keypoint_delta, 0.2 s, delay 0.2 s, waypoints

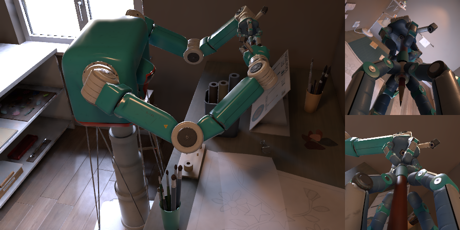R 266 486 1071, 7 0 100, 99 14 -7, 23, tips 0 -18 123, 18 0 123, 0 18 123, -19 0 123. L 271 485 1147, -9 0 -100, -6 -100 0, 11, tips 0 12 122, 12 0 122, 0 -12 123, -12 0 122. Base. Camera 1031, -2 59 81, 100 4 0

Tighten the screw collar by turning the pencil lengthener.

R500500500505505499496494500t500500500i500500500m500500500r499500501 L500500500504511500497490501t499478484i470503478m498532475r530503477 B501500499
